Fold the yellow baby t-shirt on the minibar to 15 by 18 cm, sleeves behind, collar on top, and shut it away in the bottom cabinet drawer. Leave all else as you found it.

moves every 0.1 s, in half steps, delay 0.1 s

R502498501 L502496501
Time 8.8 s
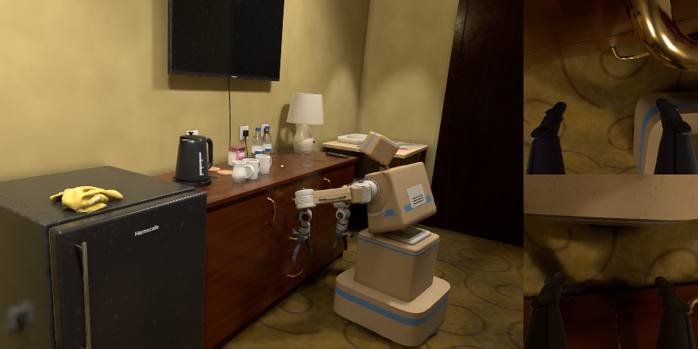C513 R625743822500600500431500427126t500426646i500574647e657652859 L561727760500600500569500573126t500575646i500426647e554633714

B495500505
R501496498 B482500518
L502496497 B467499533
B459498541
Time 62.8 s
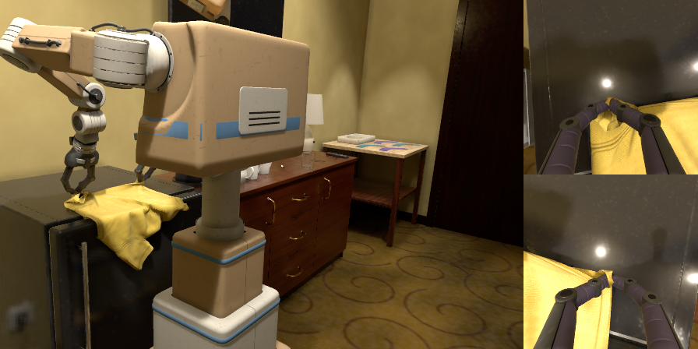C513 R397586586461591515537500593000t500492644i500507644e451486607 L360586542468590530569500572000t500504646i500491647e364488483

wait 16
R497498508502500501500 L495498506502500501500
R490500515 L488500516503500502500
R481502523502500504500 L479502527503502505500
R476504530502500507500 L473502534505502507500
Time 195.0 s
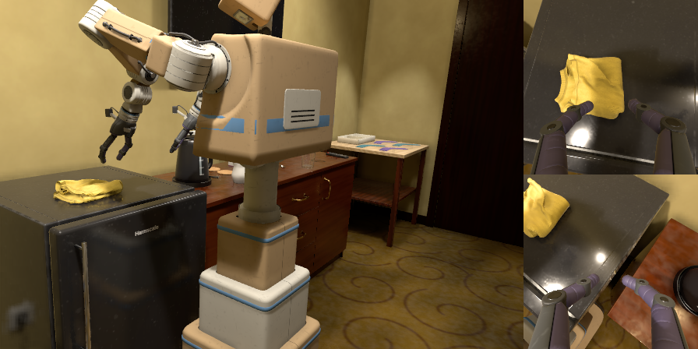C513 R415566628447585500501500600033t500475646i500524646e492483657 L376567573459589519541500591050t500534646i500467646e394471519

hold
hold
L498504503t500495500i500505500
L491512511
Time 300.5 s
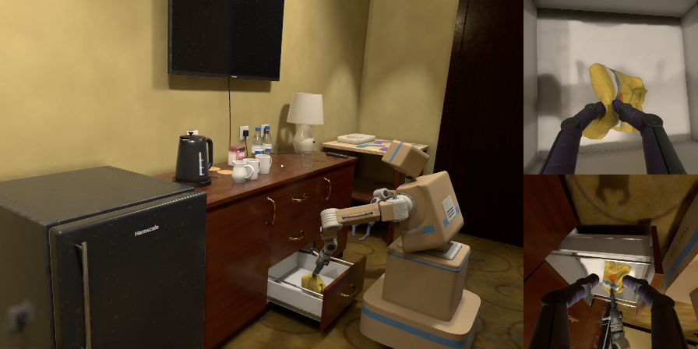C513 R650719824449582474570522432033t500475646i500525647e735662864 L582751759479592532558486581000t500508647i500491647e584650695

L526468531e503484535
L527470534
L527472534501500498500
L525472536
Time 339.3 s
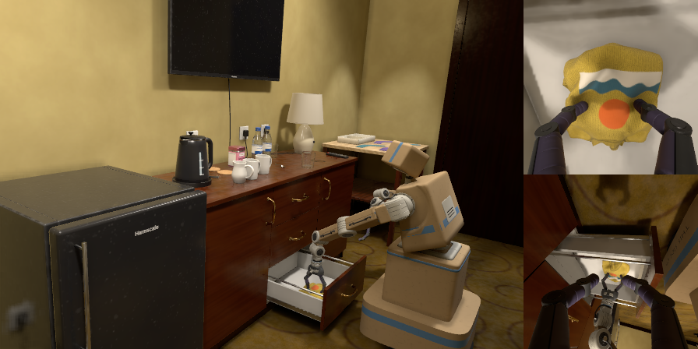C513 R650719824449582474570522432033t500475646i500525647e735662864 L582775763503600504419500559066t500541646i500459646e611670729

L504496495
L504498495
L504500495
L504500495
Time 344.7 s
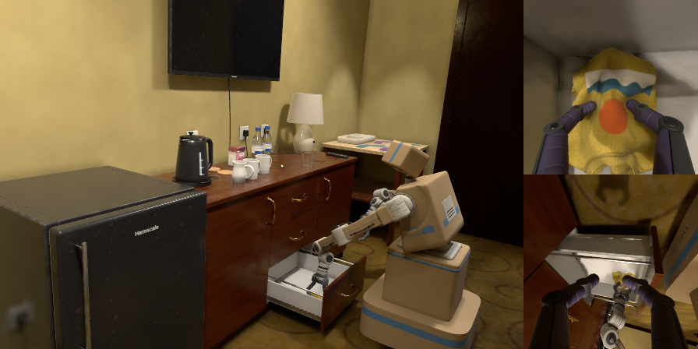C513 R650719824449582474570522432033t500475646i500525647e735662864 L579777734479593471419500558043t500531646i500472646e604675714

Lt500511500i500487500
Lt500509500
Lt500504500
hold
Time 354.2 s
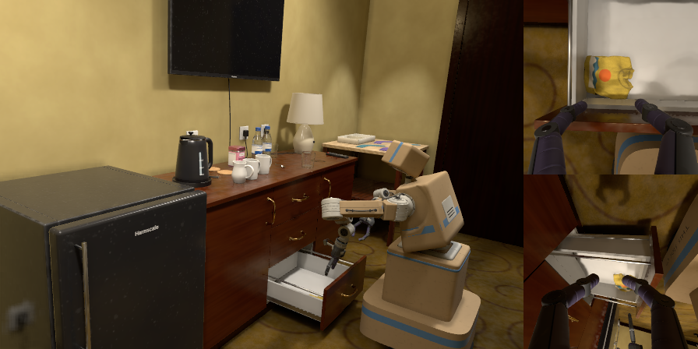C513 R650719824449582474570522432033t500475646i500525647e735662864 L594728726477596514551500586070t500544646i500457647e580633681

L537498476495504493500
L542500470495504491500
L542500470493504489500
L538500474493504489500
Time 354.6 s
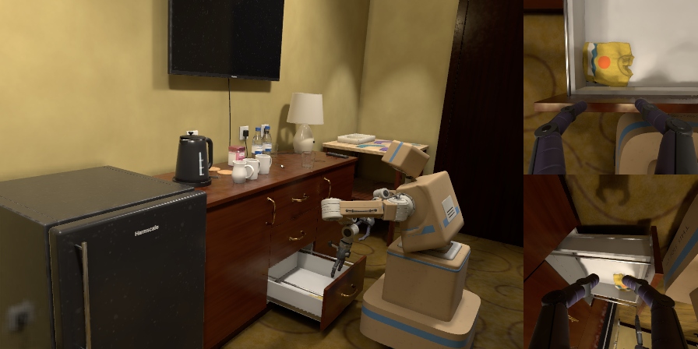C513 R650719824449582474570522432033t500475646i500525647e735662864 L602728721483598511554500584070t500544646i500457647e580634681

L531500481495504493500
L525504484
L522516489503502505500
L517528491510504513500
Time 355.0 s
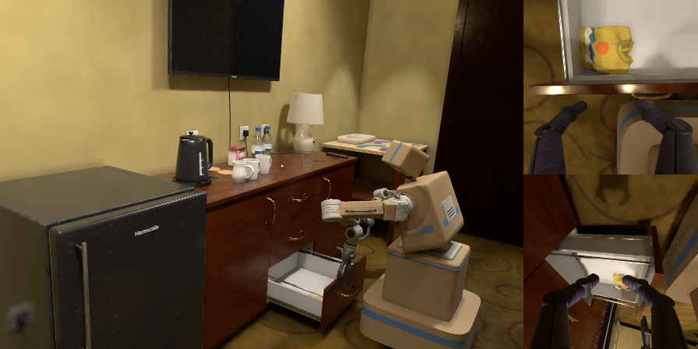C513 R650719824449582474570522432033t500475646i500525647e735662864 L608729717487599509556500583070t500544646i500457647e580635681

L516540492512504517500
L515548494513504518500
L510544497512502514500
L507536498508502512500
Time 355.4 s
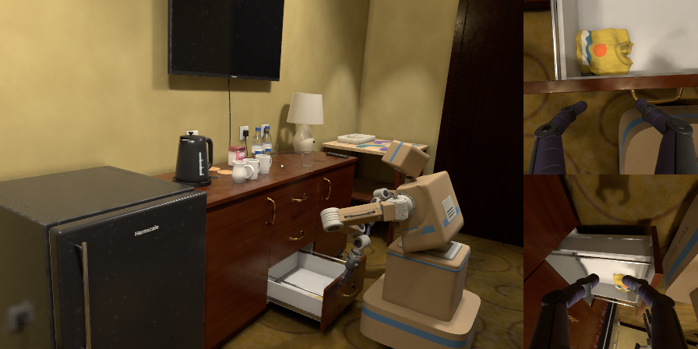C513 R650719824449582474570522432033t500475646i500525647e735662864 L611739716476596517558500581070t500544646i500457647e582647684

L503518500
L503502500
hold
hold
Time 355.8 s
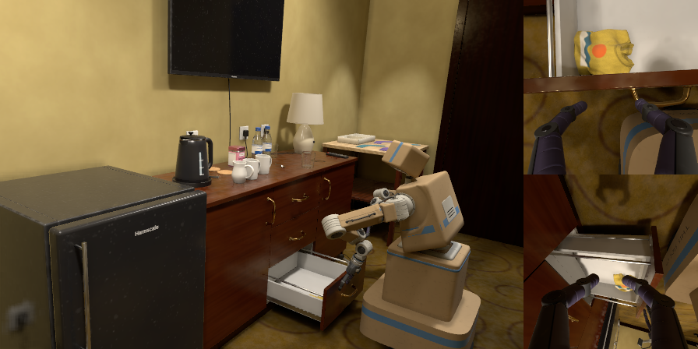C513 R650719824449582474570522432033t500475646i500525647e735662864 L611743716472594519558500581070t500544646i500457647e584653680

hold
hold
L502496501
hold
L502496501
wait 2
L498496503502500501500
L493498505
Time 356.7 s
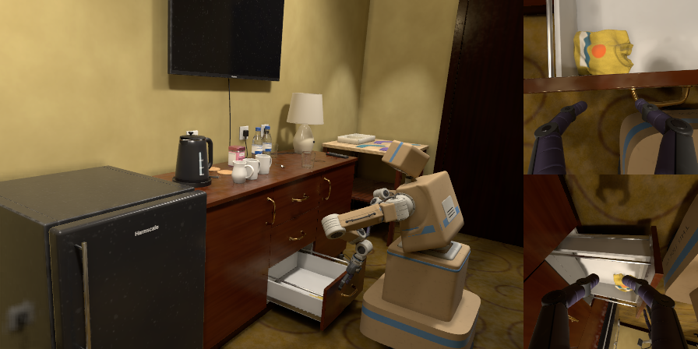C513 R650719824449582474570522432033t500475646i500525647e735662864 L611742716472594520558500581070t500544646i500457647e584653681

L489498507
L491496508
L491496508
L491496508
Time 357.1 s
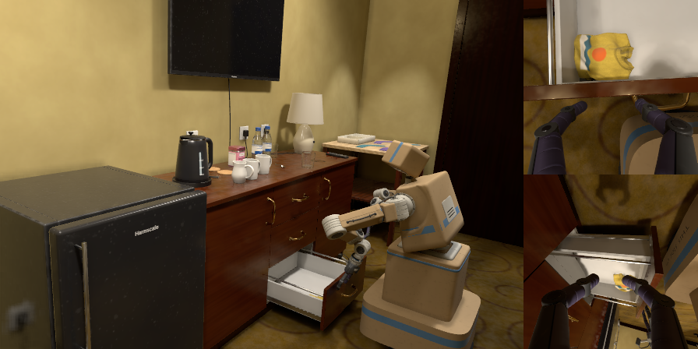C513 R650719824449582474570522432033t500475646i500525647e735662864 L609743717472594520558500581070t500544646i500457647e584653678

L491496508
L491496508502500501500
L486496512502502504500
L482496513503502505500e498494493
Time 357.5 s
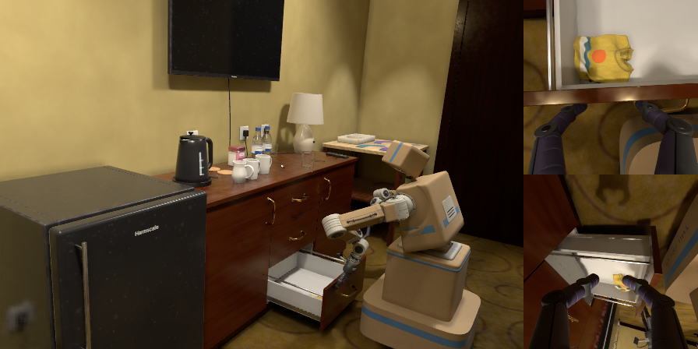C513 R650719824449582474570522432033t500475646i500525647e735662864 L607743719472594520558500581070t500544646i500457647e584652677

L478496518505500507500i500499500
L475496521505500507500
L473498522507502508500
L469498524508502509500
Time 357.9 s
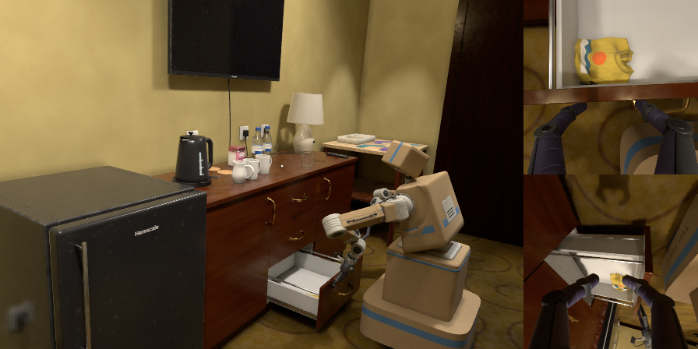C513 R650719824449582474570522432033t500475646i500525647e735662864 L603743722469592522558500581070t500544646i500457647e584651676

L466496527507502511500
L462496531507502511500
L462496531508500509500
L462496529508500509500
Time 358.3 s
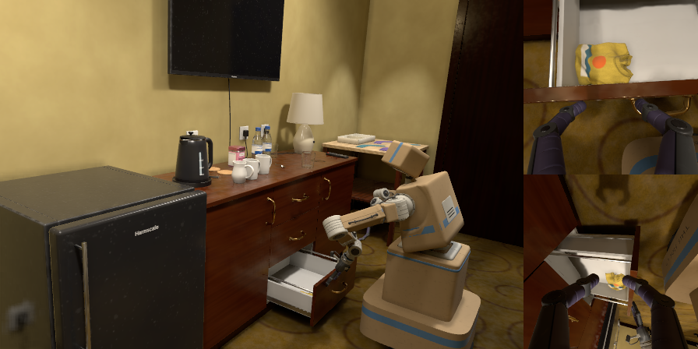C513 R650719824449582474570522432033t500475646i500525647e735662864 L596743727463589526559500581071t500544646i500456647e584652672

L462496529508502512500i500501500
L462496529508502512500
L462496529508502509500i500502500
L462496529508500509500e497496513
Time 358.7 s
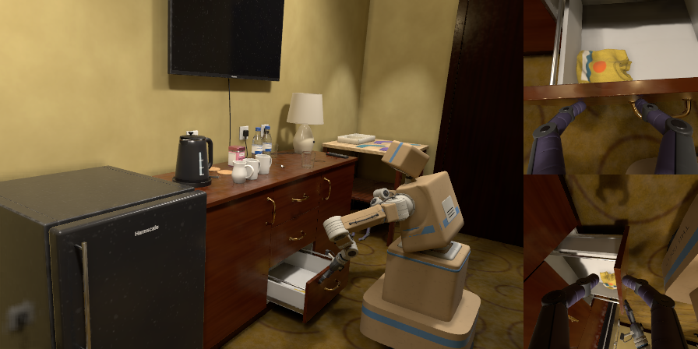C513 R650719824449582474570522432033t500475646i500525647e735662864 L587743733457585531558500581071t500544646i500456647e585652671

L464498530507500511500
L465498528507502511500i500502500
L465498528508502509500i500503500
L462498529508502509500
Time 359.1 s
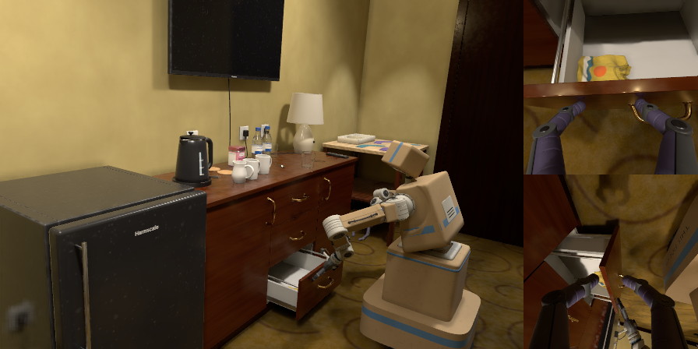C513 R650719824449582474570522432033t500475646i500525647e735662864 L579743739451580535558501581072t500544646i500455646e584652673

L464498530508502509500i500504500
L465498528508502509500
L465498528507502511500i500505500
L463500527507500511500
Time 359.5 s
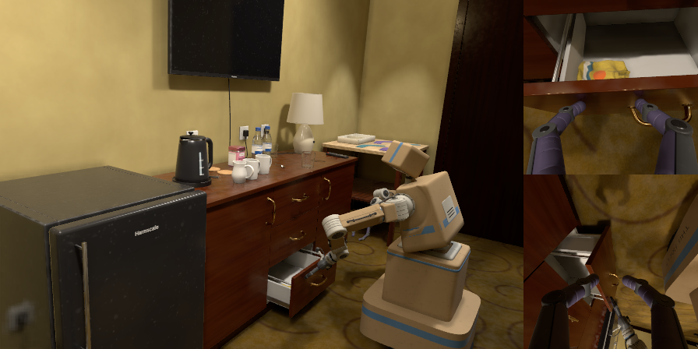C513 R650719824449582474570522432033t500475646i500525647e735662864 L571744745446575539558500581071t500544646i500456646e584653676

L463498527508500509500
L465498528508502509500
L465500528507502511500i500504501
L465500528507502511500
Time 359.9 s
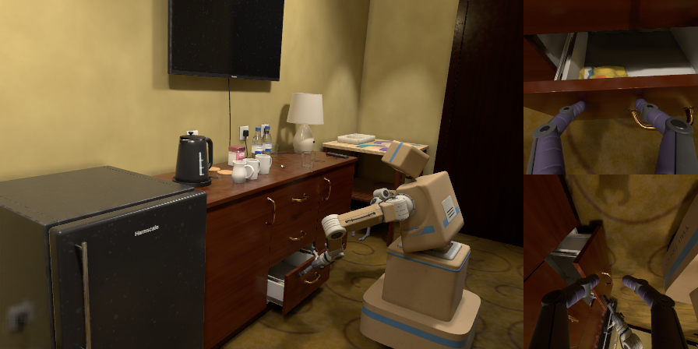C513 R650719824449582474570522432033t500475646i500525647e735662864 L563744750441568543558500581070t500544646i500457646e584654681

L463500527508500509500
L463500527508500509500
L467500525507502508500
L470500522505502507500
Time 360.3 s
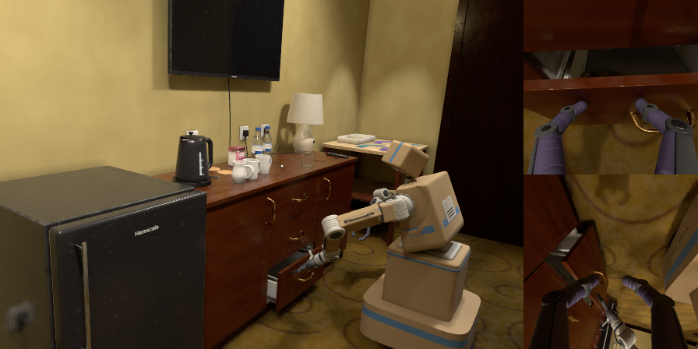C513 R650719824449582474570522432033t500475646i500525647e735662864 L555744757436562546558500581070t500544646i500457647e585657686

L475498519503502505500
L479498517502500504500
L483498512
L487498510502502501500
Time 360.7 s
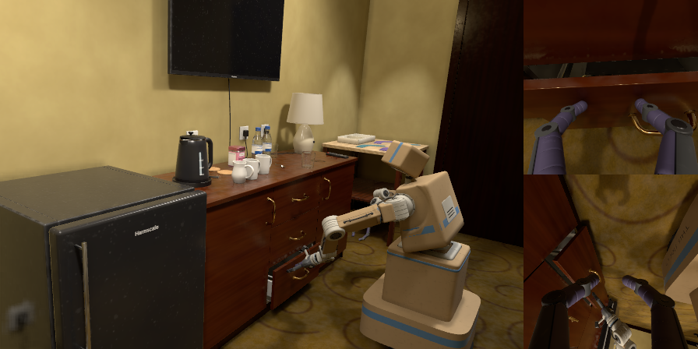C513 R650719824449582474570522432033t500475646i500525647e735662864 L549744761434558548558500581070t500544646i500457647e586658689

L492496507
L498496503i500502500
hold
L500498500500500500500
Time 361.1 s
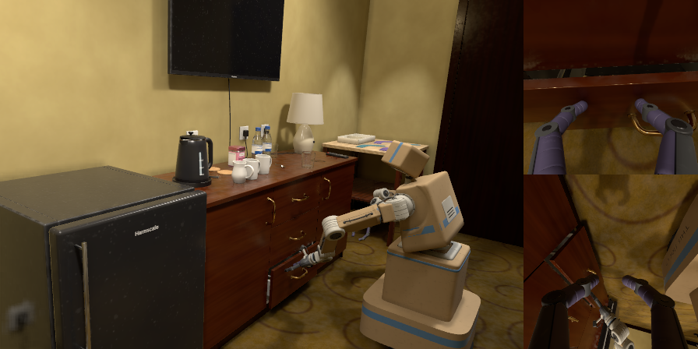C513 R650719824449582474570522432033t500475646i500525647e735662864 L547744762434557548559500581069t500544646i500458647e586659690

hold
Li500501500
hold
L496498502
L493496505
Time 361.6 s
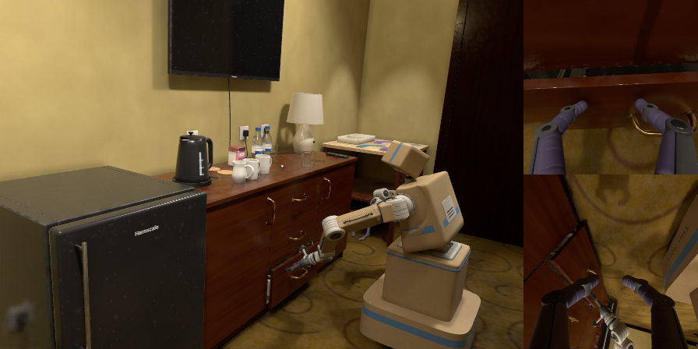C513 R650719824449582474570522432033t500475646i500525647e735662864 L547744762433557548558500581069t500544646i500458647e586659690

L489496507
L489496507i500501500
L489496507i500499500
L492496507
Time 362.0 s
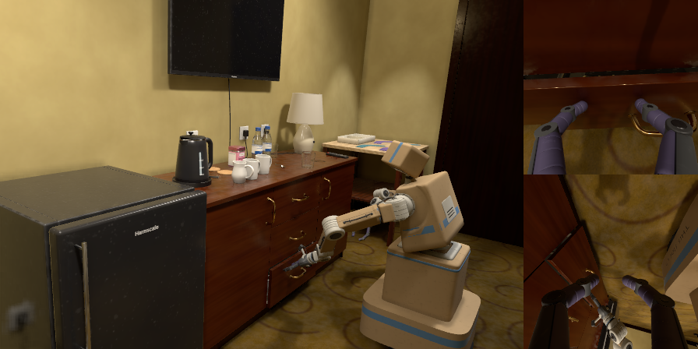C513 R650719824449582474570522432033t500475646i500525647e735662864 L545744764433557548558500581069t500544646i500458646e586659691

L489496507
L489498507
L491498505
L493498505
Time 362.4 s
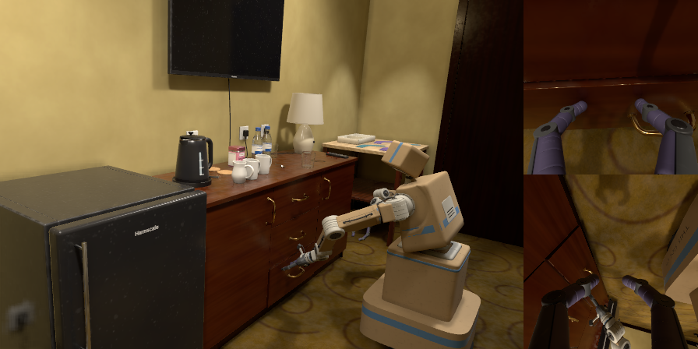C513 R650719824449582474570522432033t500475646i500525647e735662864 L543744765433557548559500581070t500544646i500457646e586659693

L495496503
L495496503
L495496503
L495498503
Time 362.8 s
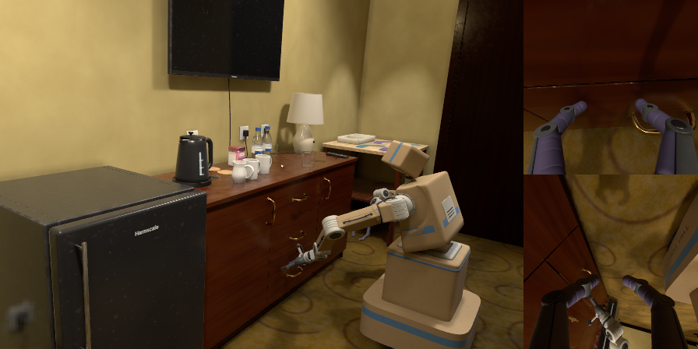C513 R650719824449582474570522432033t500475646i500525647e735662864 L542744766434557548559500581070t500544646i500457646e586659693

L495498503
L493496505
L492496507
L501496498i500500501
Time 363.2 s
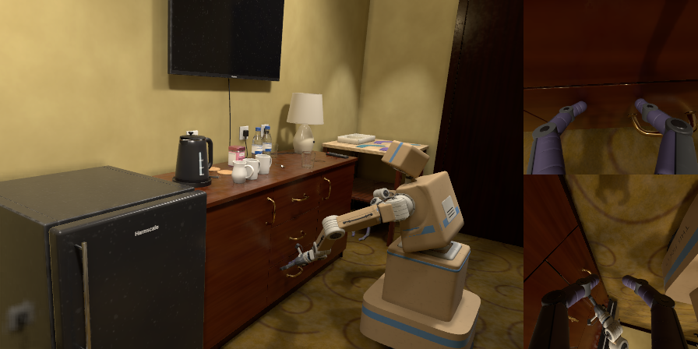C513 R650719824449582474570522432033t500475646i500525647e735662864 L541744767433558547558500581070t500544646i500457646e587659694

hold
Li500500501
hold
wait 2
L512494492
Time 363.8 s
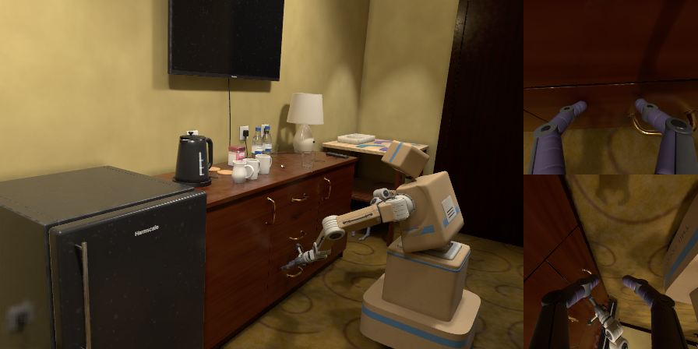C513 R650719824449582474570522432033t500475646i500525647e735662864 L541744767433557548558500581070t500544646i500457647e587659694

L525490481
L541486468
L551482461
L555478460497500495500
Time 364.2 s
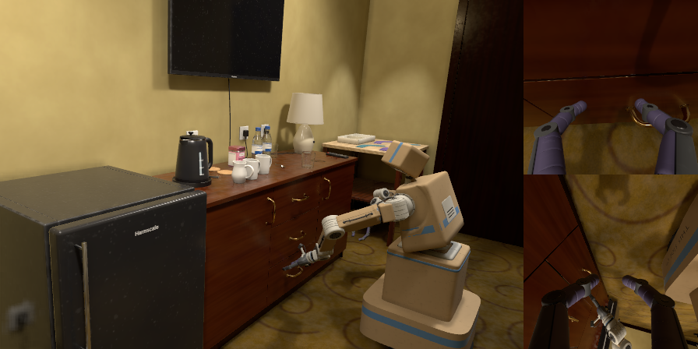C513 R650719824449582474570522432033t500475646i500525647e735662864 L546743763433557548559500581071t500544646i500457647e585658690

L552476460493500489500
L552472460490502487500
L554470458490502487500
L551468459491500485500
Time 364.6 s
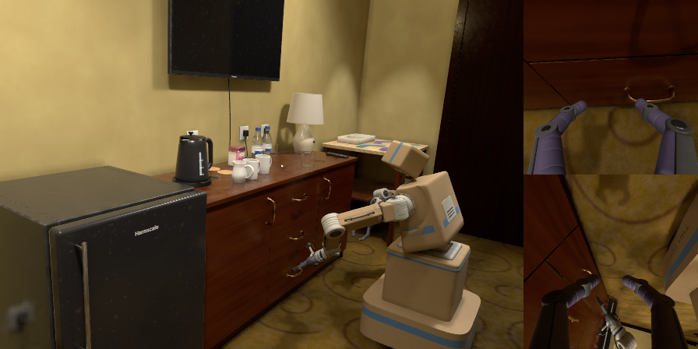C513 R650719824449582474570522432033t500475646i500525647e735662864 L558738754438563546559500581071t500544646i500457647e583652682

L551468459490500484500
L551464459488500486500
L550462460488500486500
L548458459488500486500
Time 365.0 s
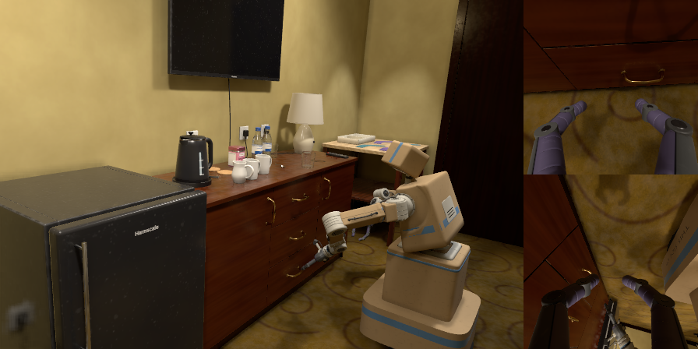C513 R650719824449582474570522432033t500475646i500525647e735662864 L569732746445573541559499581071t500544646i500457647e583647672

L544460461488500486500
L535466466490498490500
L523474475492498491500
L511486486
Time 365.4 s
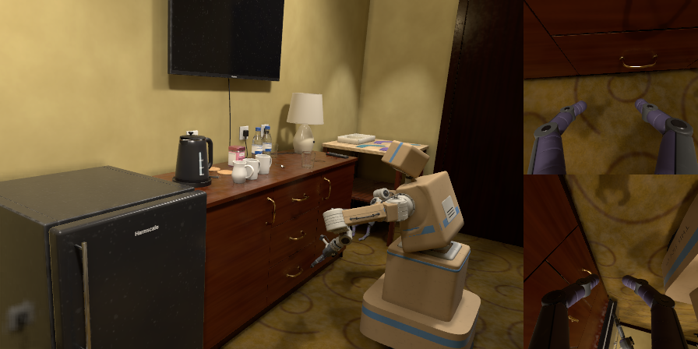C513 R650719824449582474570522432033t500475646i500525647e735662864 L579724738452580536560499580071t500544646i500457647e582642670

hold
hold
hold
hold
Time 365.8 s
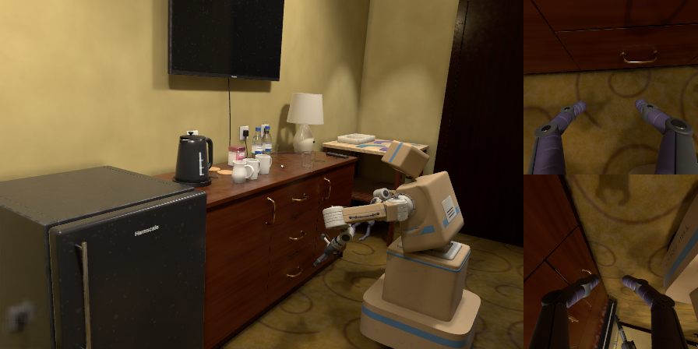C513 R650719824449582474570522432033t500475646i500525647e735662864 L580723736454582535559499581071t500544646i500457647e582640671

hold
hold
hold
hold
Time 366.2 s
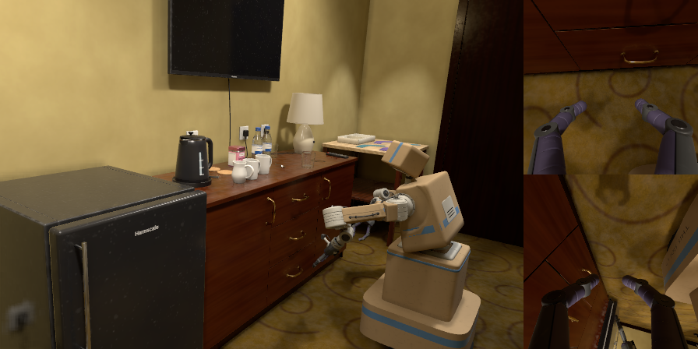C513 R650719824449582474570522432033t500475646i500525647e735662864 L580723736454582534559499581071t500544646i500457647e582640671

hold
hold
hold
hold
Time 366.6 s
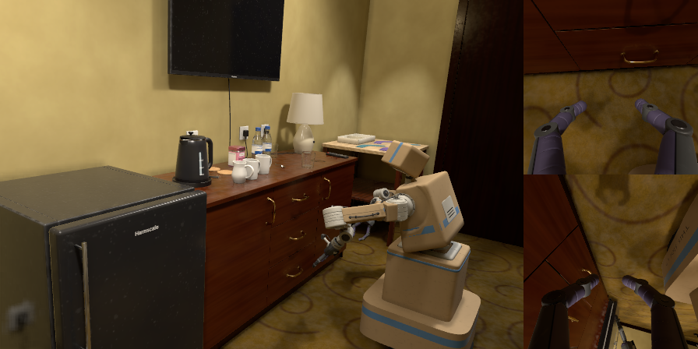C513 R650719824449582474570522432033t500475646i500525647e735662864 L580723736454582534559499581071t500544646i500457647e582640671

done
